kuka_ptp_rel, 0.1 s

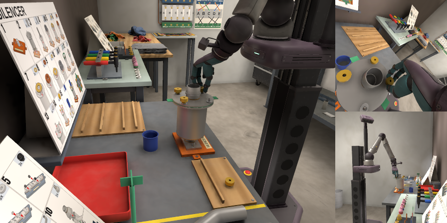R joints -64 40 -24 122 -33 38 138, 367 136 196, 0 0 -100, 42 -91 0, 13, tips 11 32 124, 25 61 125, 1 59 124, -9 40 58, -21 40 53. Torso joints 784. Base. Camera 601 894 469, -14 -90 -42, -99 14 2

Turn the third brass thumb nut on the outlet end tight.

PTP_REL {A1 0.51, A2 0.23, A3 0.14, A4 -0.62, A5 1.16, A6 0.79, A7 0.19}
GRIP(0.4)
